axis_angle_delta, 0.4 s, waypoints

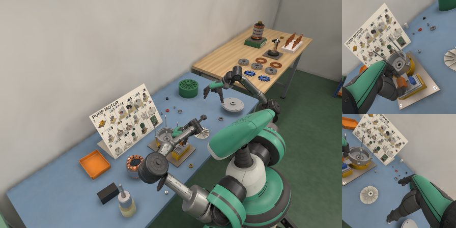R 468 -331 263, 0 -1 -100, 98 17 0, 95, tips 15 -9 124, 24 101 126, 6 102 126, -10 40 66, -21 39 60. L 486 -47 122, 0 -3 -100, -100 -1 0, 14, tips 15 -27 124, 15 -66 125, 7 -45 63, -10 -42 56, -22 -41 51. Base. Camera -29 591 1056, 51 -55 -66, -75 -66 -3

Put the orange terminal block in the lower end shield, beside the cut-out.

right position: 0.0 0.0 0.0; gripper: 9.4; thumb: 0.0 0.0 0.0; index: 0.0 0.1 0.0; ring: 0.0 0.0 0.0; little: 0.0 0.0 0.0
left position: 0.1 0.0 -1.0; gripper: 0.0; thumb: 0.1 -1.4 -0.3; index: 0.2 1.4 -0.3; middle: 0.0 0.0 0.0; ring: 0.0 0.0 0.0; little: 0.1 0.1 0.1
